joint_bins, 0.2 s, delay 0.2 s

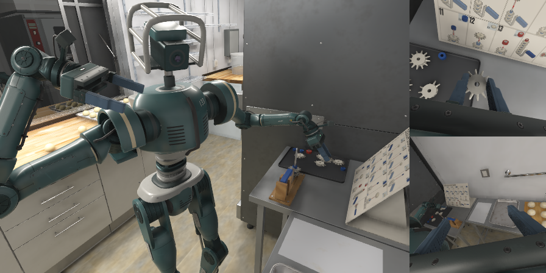R joints 43 78 42 134 -52 87 31, 230 -243 553, 67 65 -37, 67 -74 -9, 110. L joints -28 51 40 104 -123 66 2, 381 585 116, 57 14 -81, 24 -97 1, 34. Torso joints 487. Base. Camera 721 -463 677, -68 60 -41, 68 73 -5

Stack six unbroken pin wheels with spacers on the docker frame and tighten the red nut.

128 128 128 128 128 128 128 255 116 121 156 153 146 151 120 0 128 128 128 128
